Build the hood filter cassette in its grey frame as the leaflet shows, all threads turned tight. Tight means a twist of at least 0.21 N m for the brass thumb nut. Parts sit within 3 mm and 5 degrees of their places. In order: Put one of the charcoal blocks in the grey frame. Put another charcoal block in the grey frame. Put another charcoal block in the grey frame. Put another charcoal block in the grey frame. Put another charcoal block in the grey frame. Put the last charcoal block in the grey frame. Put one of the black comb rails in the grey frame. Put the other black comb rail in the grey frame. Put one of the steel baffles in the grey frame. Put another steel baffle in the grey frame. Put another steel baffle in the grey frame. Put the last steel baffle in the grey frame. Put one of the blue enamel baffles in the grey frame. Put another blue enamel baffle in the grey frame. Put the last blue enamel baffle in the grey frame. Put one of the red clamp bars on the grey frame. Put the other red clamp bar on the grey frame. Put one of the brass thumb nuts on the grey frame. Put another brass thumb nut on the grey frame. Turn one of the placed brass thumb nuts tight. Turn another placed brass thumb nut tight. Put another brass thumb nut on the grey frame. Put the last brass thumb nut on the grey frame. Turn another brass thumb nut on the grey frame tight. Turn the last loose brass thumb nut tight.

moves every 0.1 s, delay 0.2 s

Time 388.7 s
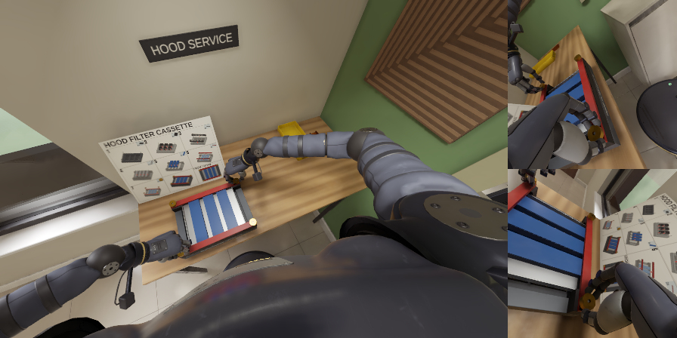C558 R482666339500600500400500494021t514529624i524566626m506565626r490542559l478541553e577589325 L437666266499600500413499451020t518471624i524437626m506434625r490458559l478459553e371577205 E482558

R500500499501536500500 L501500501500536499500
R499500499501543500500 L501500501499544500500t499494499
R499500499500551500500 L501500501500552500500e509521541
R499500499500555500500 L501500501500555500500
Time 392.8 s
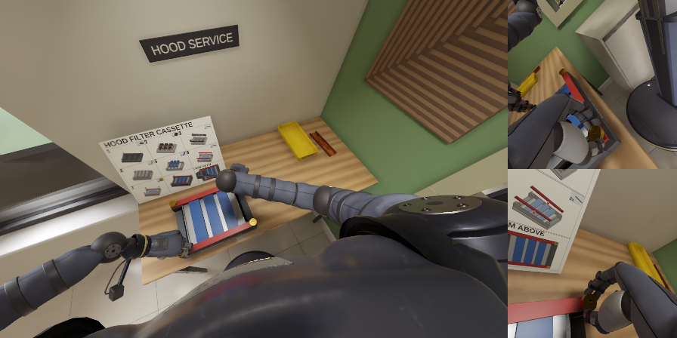C558 R482666338500600500522500598018t510531624i524563625m506563625r490541557l478541551e556621297 L438666266500600500402500482018t518470624i524437625m506436625r490460562l479461556e371579211 E482558

R500499500500506500500 L500500500500517500500t497473489i498512496m500513494l500499498
L500500500499517500500t496473490r500499497l500499498e502505515
L501499500499518500500t494474490l500499498
Rt516530488m499485493 L501500500500518500500r500499498l500499498
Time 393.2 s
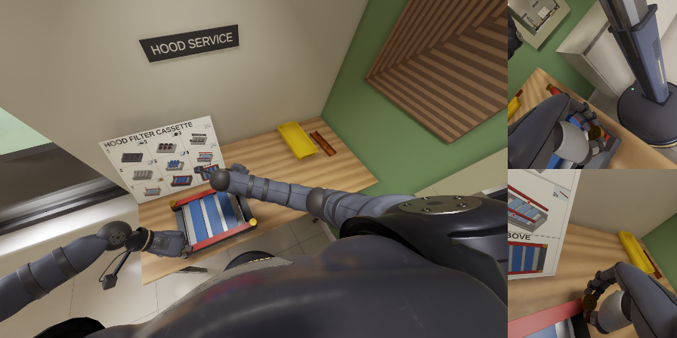C558 R482666338500600500536500593017t510531624i524562625m506563625r490543556l478542551e552622296 L438666266500600501400500508017t521469624i523437625m505438625r490459559l478460554e372582216 E482558

L500500500500514500500
L500499500500510500500t492474490r500499499
hold
Rt515530488i496486495 L500500500500502500500
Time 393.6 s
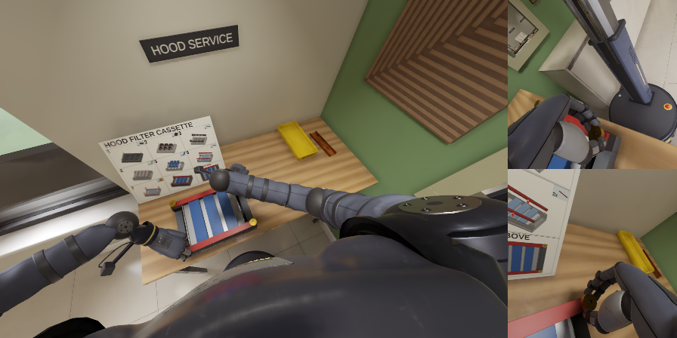C558 R482666338500600500536500593017t511530624i524563625m505563625r490543556l478542551e552622296 L438666266500600500405500531017t521470624i523437625m506438625r490458557l478458551e373585221 E482558

R499499501 Lt490474489i499512496r500499499
Ri496484494m501489495
R500500500500500500500
hold
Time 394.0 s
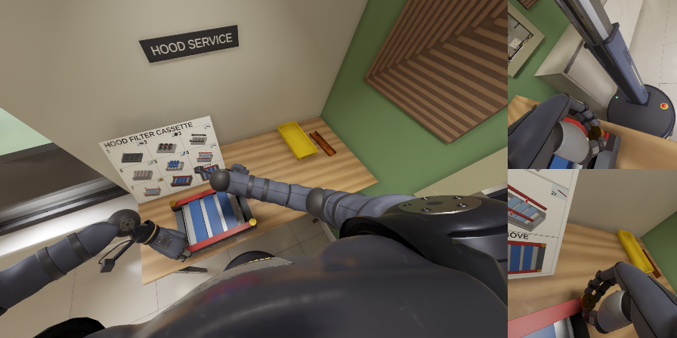C558 R482666338500600500536500593017t513530625i524564625m504560624r490543556l478542551e552622296 L437666267500600500407500536017t521470624i523438625m506438625r490457556l478458551e373585222 E482558

Lt489474489i498511496
hold
R500500500500500500500
hold
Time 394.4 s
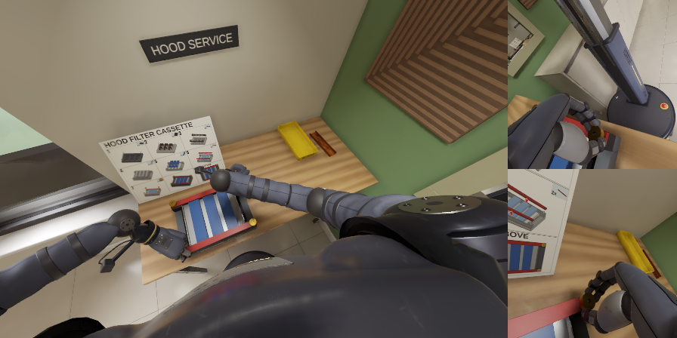C558 R483666338500600500536500593017t514530625i523564625m505560624r490543556l478542551e553622296 L437666266500600500407500536017t520470624i524438625m506438625r490457556l478458551e373585222 E482558

Lt489473489i498510497
hold
Rt513529488m500491496 Lt491474490m499512495
R499500501t507514496i499492498m500496498 Lt495488497i500505499m500506498
R497499502t500499500i499500500m500501500 Lt501500500i501500500m501500500
R497499502500501500500t500498500i500502500m500502500 Lt500502500i500498500m501499500
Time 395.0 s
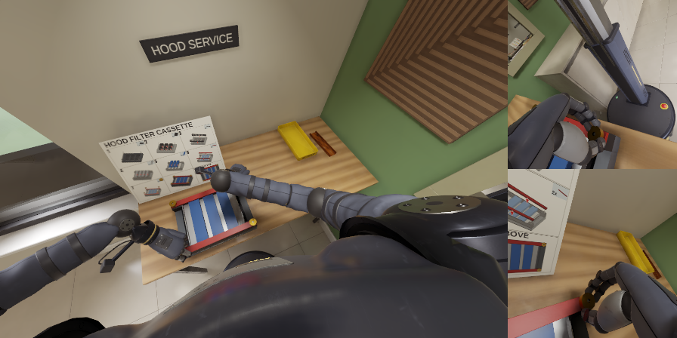C558 R483666338500600500535500594017t514531625i523565625m505560624r490543556l478542551e553622296 L437666266500600500407500536017t519470624i523438625m506437625r490457556l478458551e373585222 E482558

Rt501498500i500503500m500502500 Lt499502500i500497500m500497500
R498500501500494500500t502497500i500504500m500503500 L500500501t498503500i500496500m500496500
R498500500500483500500t502494500i500506500m500506500r500499502l500499502 Lt497504500i500495500m500495500r500501502l500501501
R500500500500469500500t502495499i500502500m501507500r500499504l500499503 Lt497504500m500496500
